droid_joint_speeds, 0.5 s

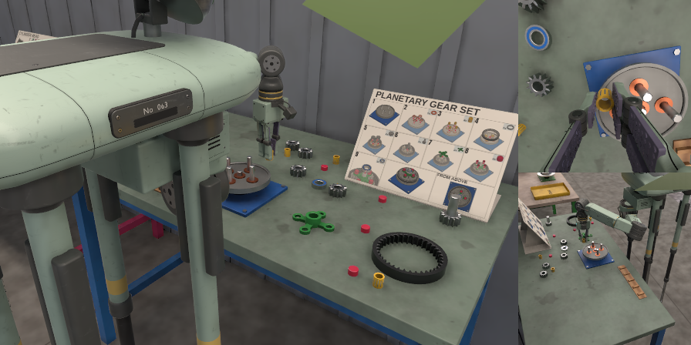R joints -75 104 67 123 65 100 47, 583 64 127, 1 0 -100, -98 18 -1, 20. Torso joints 621. Base. Camera -328 -575 600, 72 54 -44, 60 -80 1

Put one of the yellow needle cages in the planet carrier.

[-0.30, 0.03, -0.01, -0.01, -0.02, 0.00, 0.31, 0.91, 0.000, 0.000, 0.000, 0.000]
